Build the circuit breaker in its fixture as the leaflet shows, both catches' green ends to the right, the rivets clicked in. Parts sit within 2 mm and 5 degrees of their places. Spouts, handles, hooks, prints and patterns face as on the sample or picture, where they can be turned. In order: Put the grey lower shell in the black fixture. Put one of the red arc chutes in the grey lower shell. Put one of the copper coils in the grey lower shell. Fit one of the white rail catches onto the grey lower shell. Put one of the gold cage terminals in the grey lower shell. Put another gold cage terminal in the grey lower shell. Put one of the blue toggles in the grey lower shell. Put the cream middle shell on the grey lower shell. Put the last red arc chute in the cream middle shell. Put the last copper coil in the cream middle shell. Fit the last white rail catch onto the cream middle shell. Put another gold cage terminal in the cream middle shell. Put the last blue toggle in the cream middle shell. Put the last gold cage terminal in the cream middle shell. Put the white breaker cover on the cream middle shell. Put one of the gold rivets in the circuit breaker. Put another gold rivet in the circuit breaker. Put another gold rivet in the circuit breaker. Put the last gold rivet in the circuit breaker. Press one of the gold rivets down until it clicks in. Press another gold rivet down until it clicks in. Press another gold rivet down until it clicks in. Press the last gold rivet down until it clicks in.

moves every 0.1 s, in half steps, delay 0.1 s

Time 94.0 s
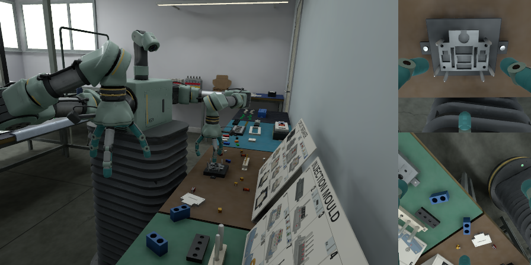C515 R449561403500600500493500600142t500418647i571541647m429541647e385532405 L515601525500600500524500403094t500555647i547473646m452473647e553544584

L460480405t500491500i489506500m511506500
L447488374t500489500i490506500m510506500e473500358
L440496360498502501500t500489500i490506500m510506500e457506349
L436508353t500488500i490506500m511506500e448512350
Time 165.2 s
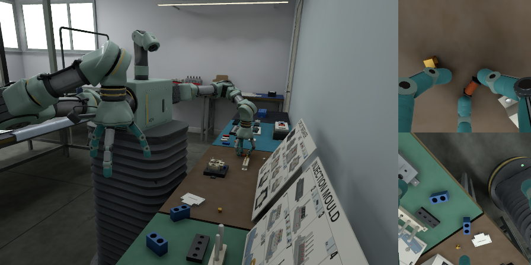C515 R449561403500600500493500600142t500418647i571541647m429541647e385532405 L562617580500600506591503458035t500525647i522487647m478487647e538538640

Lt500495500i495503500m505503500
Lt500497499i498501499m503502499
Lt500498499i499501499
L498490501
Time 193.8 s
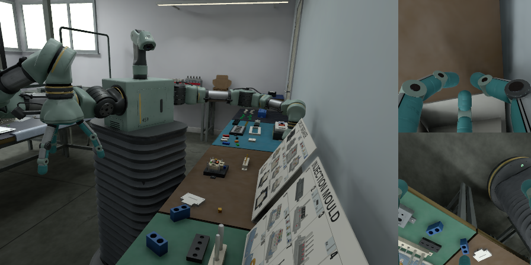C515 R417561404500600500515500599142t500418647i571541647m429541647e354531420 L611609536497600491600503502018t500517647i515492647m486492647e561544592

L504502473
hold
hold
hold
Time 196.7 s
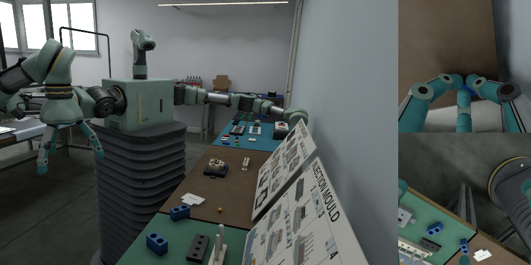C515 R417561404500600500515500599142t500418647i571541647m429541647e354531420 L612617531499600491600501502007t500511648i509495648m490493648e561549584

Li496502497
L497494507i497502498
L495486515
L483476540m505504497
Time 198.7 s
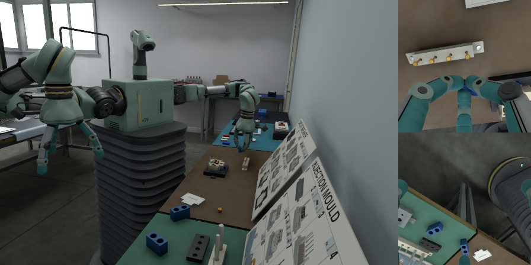C515 R417561404500600500515500599142t500418647i571541647m429541647e355531420 L552597539496600502499502400005t500510647i508495646m491494647e557534610

L403506427503622508500
L412516423501604509500
L426526426502576506500
L445534440500546504500
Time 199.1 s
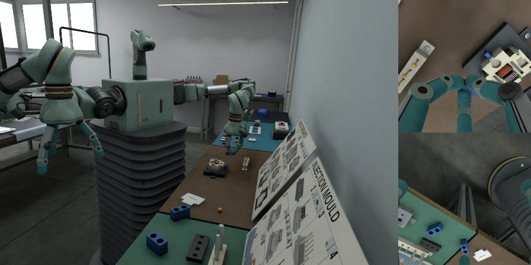C515 R416561404500600500515500599142t500418647i571541647m429541647e355531420 L537599528495600507439502421005t500510647i508495646m491494647e560532593

L468538461499522503500
L485530481
L497520495
hold
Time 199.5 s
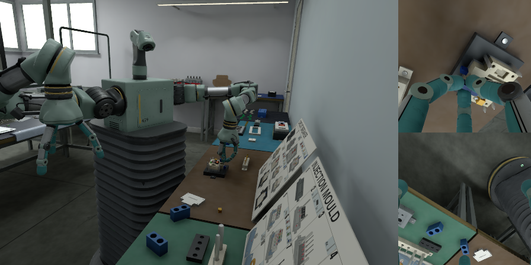C515 R416561404500600500515500599142t500418647i571541647m429541647e355532420 L531604521494600508428502431005t500510647i508495646m491494647e561534581

hold
L498498501
hold
hold
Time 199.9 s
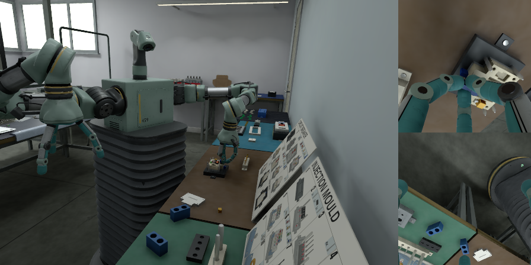C515 R416561404500600500515500599142t500418647i571541647m429541647e355532420 L531605521494600508428501430005t500510647i508495646m491494647e561535580

L501500502
L502502503i498501499
hold
L502502503
L501502502
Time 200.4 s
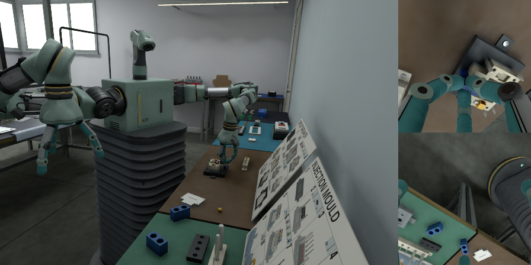C515 R416561404500600500515500599142t500418647i571541647m429541647e355532420 L532606521494600508428501430005t500510647i508495646m491494647e561536580

L499502503
L499502503
hold
hold
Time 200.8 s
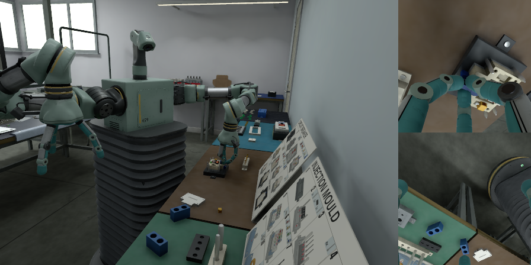C515 R416561404500600500515500599142t500418647i571541647m429541647e355532420 L532606521494600508428501430005t500510647i508495646m491494647e561536580

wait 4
L500498504
hold
hold
hold
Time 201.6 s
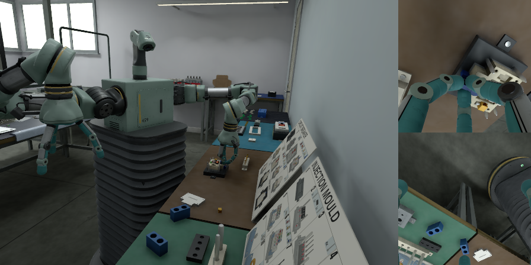C515 R416561404500600500515500599142t500418647i571541647m429541647e355532420 L532606521494600508428501430005t500510647i508495646m491494647e561536580

hold
L500498500
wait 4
Lt500498499i499501499m502503499
Lt500501500i499500500m501500500
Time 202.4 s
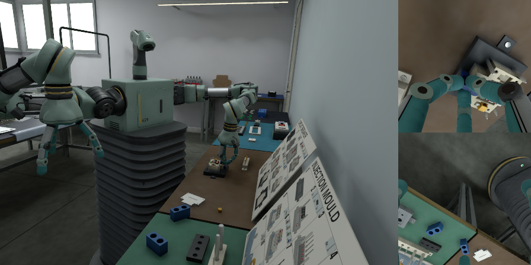C515 R416561404500600500515500599142t500418647i571541647m429541647e355532420 L532606521494600508428501430005t500510647i508495646m491494647e561536580

Lt500502500i501499500m499499500
Lt500503500i503498500m498499500
Lm497499500
Lm498499500
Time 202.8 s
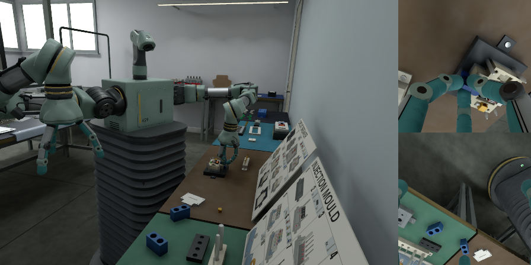C515 R416561404500600500515500599142t500418647i571541647m429541647e355532420 L532606521494600508428501430008t500512647i509494646m489493647e561536580

Lt500501500i502499500m499500500
hold
L499490503
L499478503
L497468485500498500500
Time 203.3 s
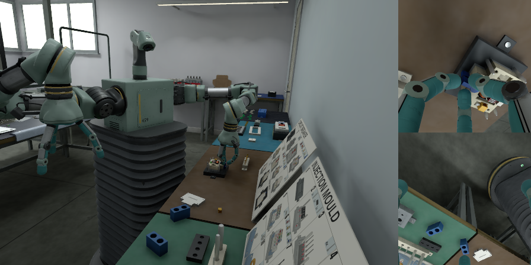C515 R416561404500600500515500599142t500418647i571541647m429541647e355532420 L532606521494600508428501430013t500514647i512493646m487493647e561536580

L493464457499494498500
L486468416498490497500
L479476375498486497500
L475484347495484496500
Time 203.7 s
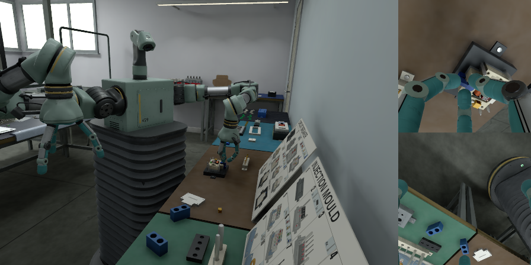C515 R416561404500600500515500599142t500418647i571541647m429541647e355532420 L531601515495600507430502429013t500514647i512493646m487493647e561533575

L472492332495482496500
L473496329495482496500
L471500330495482496500
L471504330494482494500
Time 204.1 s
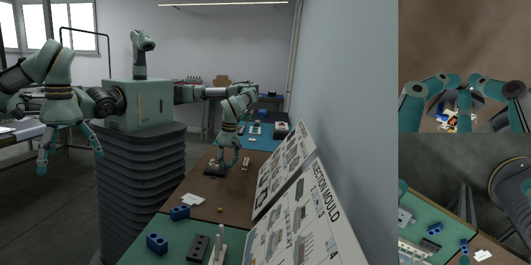C515 R416561404500600500515500599142t500418647i571541647m429541647e355532420 L528600489496600505437502422013t500514647i512493646m487493647e556533551

L471510330494482494500
L474518334494482494500
L475526340492482495500
L479532364492486495500
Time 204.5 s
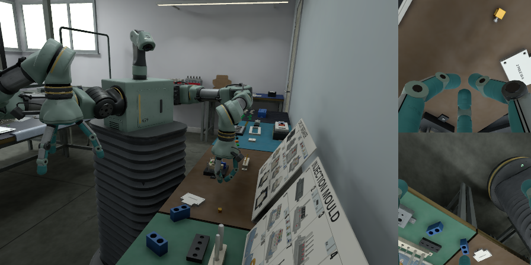C515 R416561404500600500515500599142t500418647i571541647m429541647e355531420 L523601462498600503445502416013t500514647i512493646m487493647e543534527

L485534403495490496500
L492530443496494498500
hold
hold
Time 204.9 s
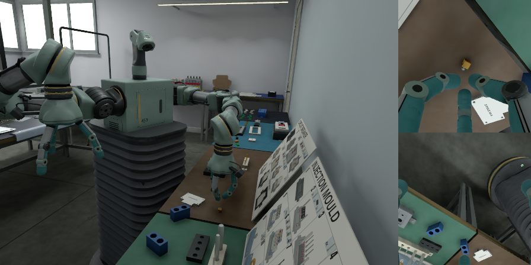C515 R416561404500600500515500599142t500418647i571541647m429541647e355531420 L520607442500600501451501413013t500514647i512493646m487493647e528539512

hold
hold
hold
L499510503t500504499i503498500m497498499
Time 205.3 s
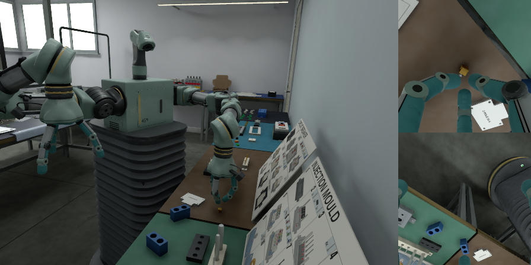C515 R417561404500600500515500599142t500418647i571541647m429541647e355531420 L520608441500600500451500413013t500514647i512493646m487493647e527540511

L499522503500498500500t500507499i506497500m494497499
L500534504t500506500m495497500
L500536504
L500536504500498500500
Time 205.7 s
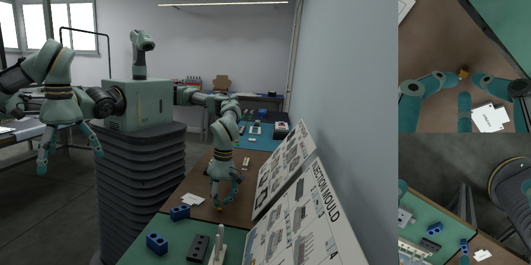C515 R416561404500600500515500599142t500418647i571541647m429541647e355531420 L520611441500600500452500412023t500520646i516490646m483490646e527542511

L499530503
L498520504
hold
hold
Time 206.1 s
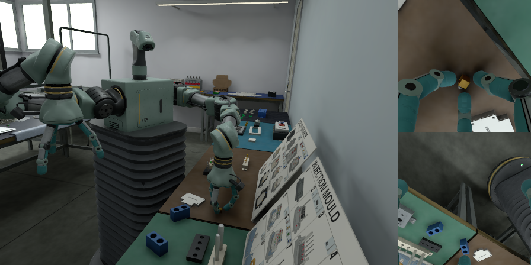C515 R416561404500600500515500599142t500418647i571541647m429541647e355531420 L520616441500600501453500412025t500521647i518490646m483490647e527546511

hold
hold
Lt500495500i496502500m505503500
hold
Lt500495500i496502500
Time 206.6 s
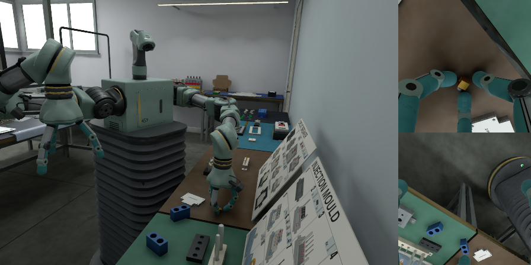C515 R416561404500600500515500599142t500418647i571541647m429541647e355531420 L520617441500600501453500412022t500519647i517490647m484491647e527546511

Lt500495500i496503500m504502500
Lt500499499i499501499m502501499
Lt500498499i498501499m503502499
L500490504t500498499i498501499m503502499
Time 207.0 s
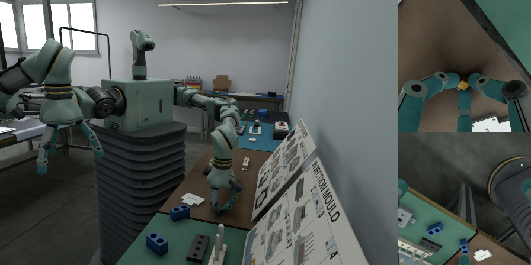C515 R416561404500600500515500599142t500418647i571541647m429541647e355531420 L520617441500600501453500412013t500514646i513492646m488493647e527546511

L500476507499502498500
L500460522499512498500
L498446544500528500500
L498440578500552500500
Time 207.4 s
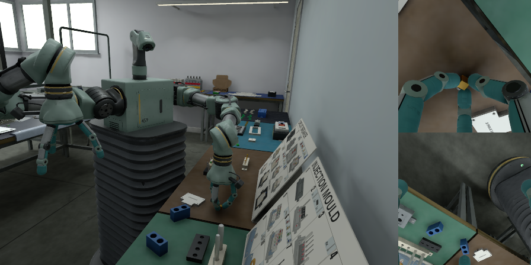C515 R416561404500600500515500599142t500418647i571541647m429541647e355531420 L520614442500600500450500413012t500514646i513492646m489493647e528544511

L497440614500574500500
L497446640500592500500e591454603
L497456657501604502500e587460613
L495466662501610502500e578464617
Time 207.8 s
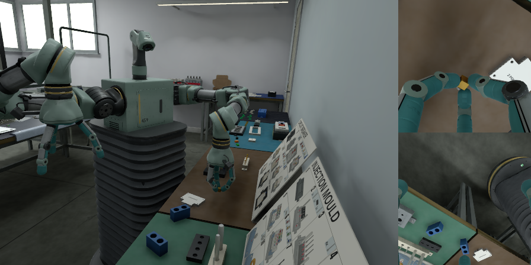C515 R416561404500600500515500599142t500418647i571541647m429541647e355531420 L520605459501600500420500440012t500514646i513492646m489493647e540536524

L495474665501612502500e567462619
L494480668501612502500
L494484668501612502500
L495490665503610501500
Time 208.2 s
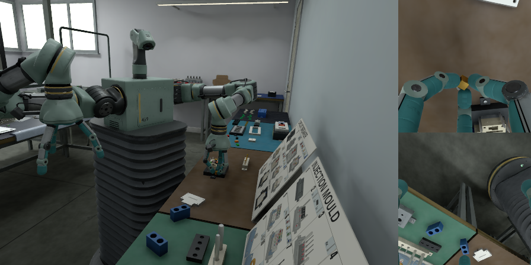C515 R416561404500600500515500599142t500418647i571541647m429541647e354531420 L519601485500600499400500496012t500514646i513493646m489493647e552530543

L494498661502608499500
L495504644502598499500
L496512619501580502500
L497518583501556502500
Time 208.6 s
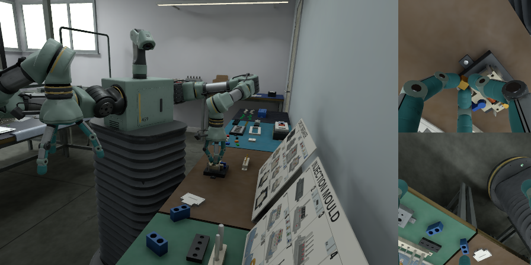C515 R416561404500600500515500599142t500418647i571541647m429541647e354531420 L519600510501600499415501552012t500514646i513493646m489493647e558524563

L498526549503532501500
L498524523
hold
hold
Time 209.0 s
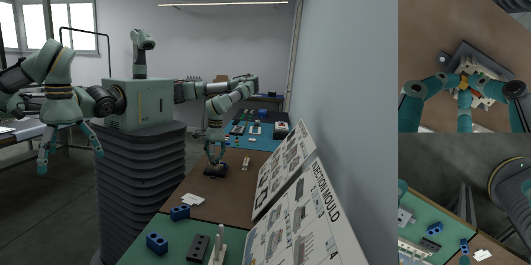C515 R416561404500600500515500599142t500418647i571541647m429541647e354531420 L518604518500600500426500568012t500514646i513493646m489493647e559525571

hold
L500500504
hold
hold
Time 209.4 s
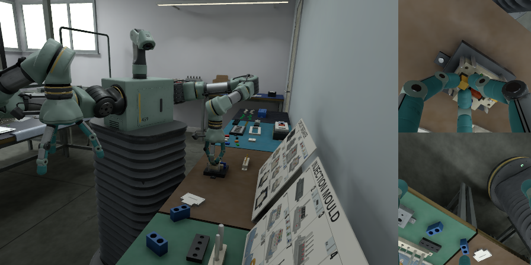C515 R416561404500600500515500599142t500418647i571541647m429541647e354531420 L518605518500600500426500568012t500514646i513493646m489493647e559526571

L499500503501502497500
L498502501500502493500
hold
L498502501501502494500
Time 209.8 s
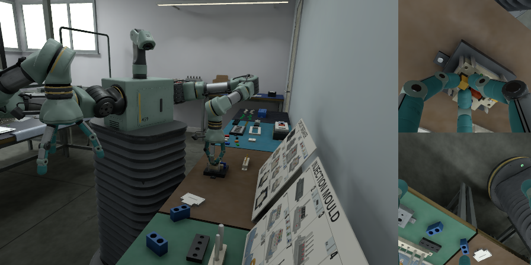C515 R416561404500600500515500599142t500418647i571541647m429541647e354531420 L518605518502600501427501568012t500514646i513493646m489493647e559526570

L499502503
L499504503
hold
hold
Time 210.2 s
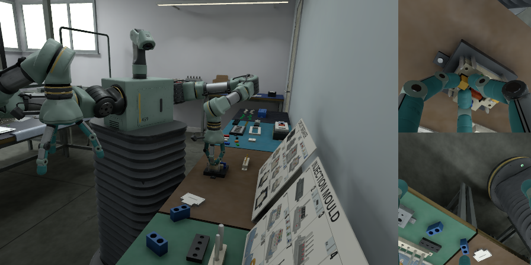C515 R416561404500600500515500599142t500418647i571541647m429541647e354531420 L518606518504600501427502569012t500514646i513493646m489493647e559525568

hold
hold
Lt500499500m502500500
Lt500499500i499500500m501500500
Lt500502500i501499500m499499500
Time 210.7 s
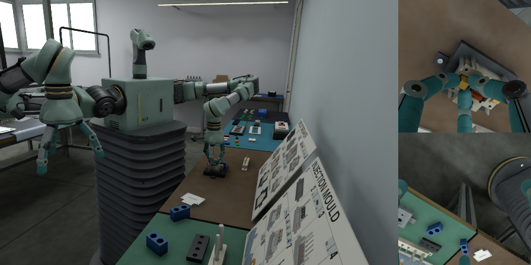C515 R416561404500600500515500599142t500418647i571541647m429541647e354531420 L518606518504600501427502569012t500514646i513493646m489493647e559526568

Li502499500m498499500
Lt500502500
Lm497499500
L499492503i499500500
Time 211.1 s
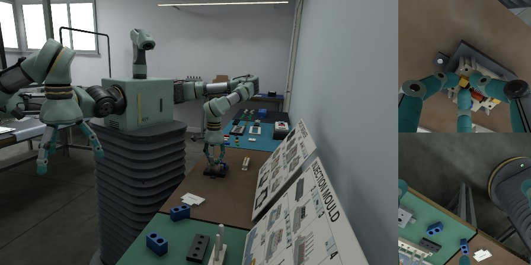C515 R416561404500600500515500599142t500418647i571541647m429541647e354531420 L518606518504600501427502569016t500516647i514492646m488492647e559526568

L499480503
L503468508
L507460515i500501500
L511460521t500501500i501500500
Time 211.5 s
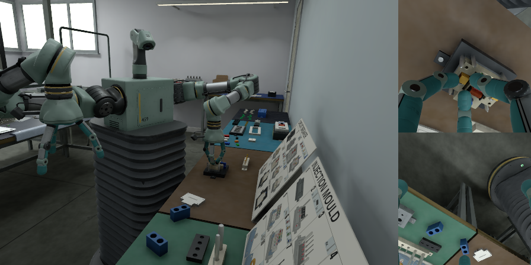C515 R416561404500600500515500599142t500418647i571541647m429541647e354531420 L518604518504600501427502569017t500516647i514492646m485491647e559524569

L516466525
L514476522
L510486515
Lm500500499
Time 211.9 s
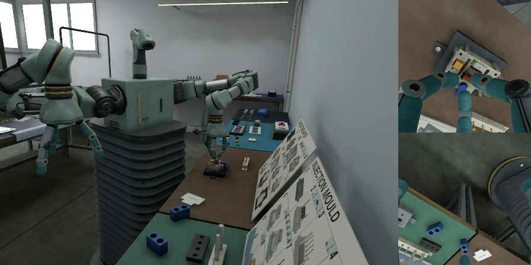C515 R416561404500600500515500599142t500418647i571541647m429541647e354531420 L521599521504600501427502569018t500517647i515492646m485491647e559520574

hold
hold
hold
L496490491498492501500t500504500i504498500m496498500
L490484473498484501500t500513500i511494500m489494500
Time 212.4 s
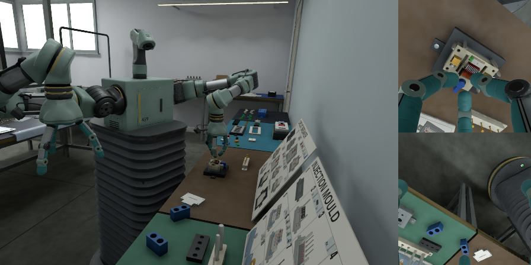C515 R416561404500600500515500599142t500418647i571541647m429541647e354531420 L521598522504600501427502569018t500517647i515492646m485492646e559520575

L478480436498464501500t500521500i518490500m482490500
L464482400497446499500t500525500i522487500m478487500
L452490367498430501500t500522500i521488500m479488500
L443498346497420502500i514492500m486492500
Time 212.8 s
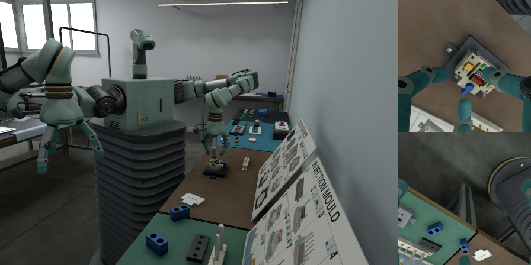C515 R416561404500600500515500599142t500418647i571541647m429541647e354531420 L518596514503600501418502557055t500537647i530483647m470483646e558520567

L442506337497414502500
L440514337496412500500
L441522338496412500500
L442530340496414500500
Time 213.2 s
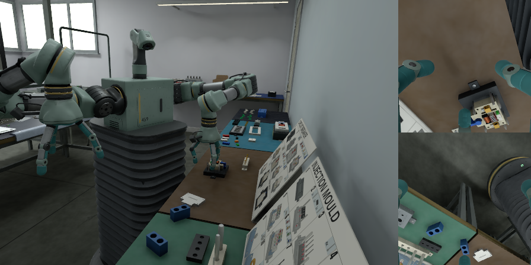C515 R416561404500600500515500599142t500418647i571541647m429541647e354531420 L510597488502600502401502514084t500550647i543475647m457475646e550524542

L446544349497418502500
L452554367497428502500
L466556403497446502500
L481550441496466500500
